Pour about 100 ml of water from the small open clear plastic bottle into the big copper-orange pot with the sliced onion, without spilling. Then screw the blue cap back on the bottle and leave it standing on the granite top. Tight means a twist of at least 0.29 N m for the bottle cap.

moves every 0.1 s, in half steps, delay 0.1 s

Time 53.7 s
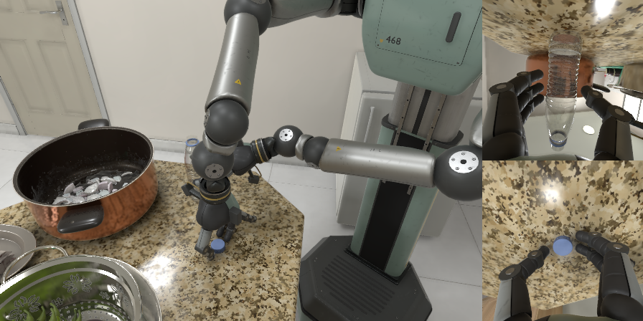C536 R486650374500600500557500582042t500469645i523529646m500529646r477600631e503545440 L472634418406534495505500400060t500540645i523462647m500462647r477462647e598597369

Ri500500501m500501501
hold
hold
hold
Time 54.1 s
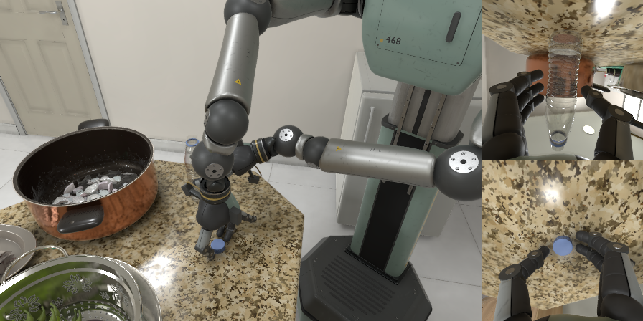C536 R486650374500600500557500582042t500469645i523529647m500529647r477600631e503545440 L472633418406534495505500400060t500540645i523462647m500462647r477462647e598597369

hold
Rt500502500i500497500m500497500r500502498 Lt500497500i500503500m500503500r500503500
Rt500504501i500494500m500495500 Lt500495500i500505500m500505500r500505500
Rm500494500 Li500505500m500505500r500505500
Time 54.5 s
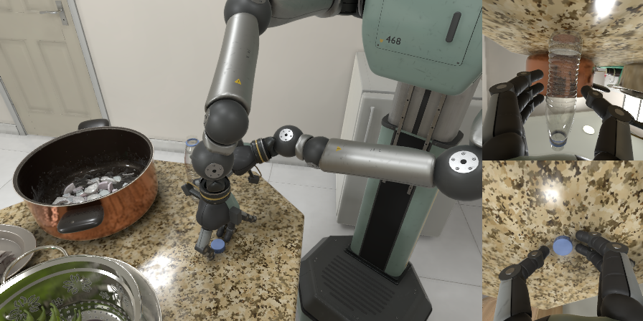C536 R486650374500600500557500582041t500469645i523529647m500529647r477600631e503545440 L472633418406534495505500400060t500539645i523462647m500462647r477462647e598597369

R501498501t500505500i500494500 Lt500495500i500505500m500505500r500505500
Rt500505500i500494500m500494500r500503497 Lt500495500i500505500m500505500r500505500
Rt500506500i500494500m500494500 Lt500495500i500505500m500505500r500505500
Rt500506500i500494500m500494500 Lt500495500i500505500m500505500r500505500
